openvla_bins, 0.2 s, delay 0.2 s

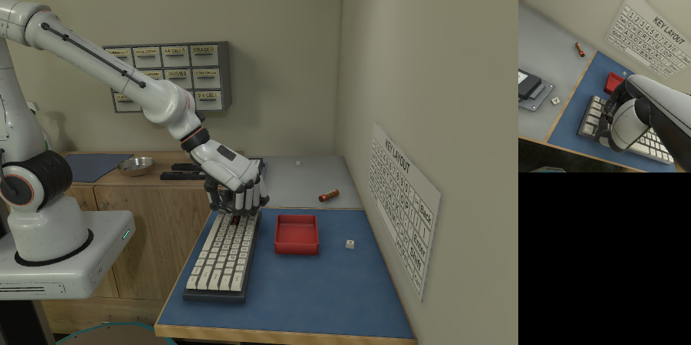R -53 100 782, -2 90 44, 97 12 -20, 6, tips 24 46 155, 26 85 154, 9 62 105, -14 57 93, -30 56 84. Base. Camera 412, -4 -93 -37

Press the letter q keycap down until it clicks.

127 118 125 128 128 128 17 128 128 128 128 128 128 128 128 128 128 128 128 128 128 128 128 128 128
